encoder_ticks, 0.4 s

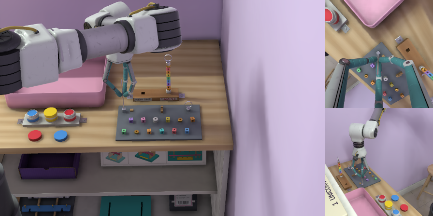R joints 81 21 -113 95 78 -66 110, 547 -20 92, 0 -1 -100, 85 -52 0, 3, tips 0 -11 199, 6 3 200, -6 3 199. Torso joints 499. Base. Camera -436 -1002 1231, 58 48 -66, 63 -78 -2
2972,2284,763,3131,2936,1302,3305,3,0,-11,199,6,3,200,-6,3,199,499,0,0,2048

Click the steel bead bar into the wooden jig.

2972,2283,763,3132,2936,1302,3306,0,0,-6,199,2,1,200,-2,1,199,499,0,0,2048
